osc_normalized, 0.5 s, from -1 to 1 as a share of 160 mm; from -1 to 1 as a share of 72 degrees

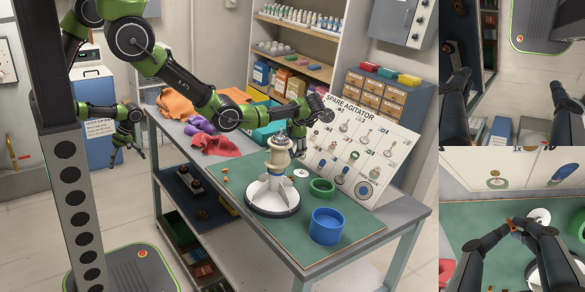R 689 -272 926, 1 -7 -100, 6 -100 7, 0, tips 0 -10 145, 12 9 147, -12 5 146. L 153 220 774, 10 0 -99, -99 0 -10, 126, tips 0 75 145, 12 -74 147, -12 -74 147. Base. Camera -192 -1144 1645, 45 74 -50, 86 -50 3

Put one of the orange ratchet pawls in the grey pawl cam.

[0.002, 0.004, 0.018, 0.000, 0.000, 0.000, 1.00, 0.000, 0.000, 0.000, 0.000, 0.000, 0.000, 0.000, 0.000, 0.000, 0.000, 0.000, 0.000, 0.000, 0.000, 0.000, -1.00, 0.000, 0.000, 0.000, 0.000, 0.000, 0.000, 0.000, 0.000, 0.000, 0.000, 0.000, 0.000]
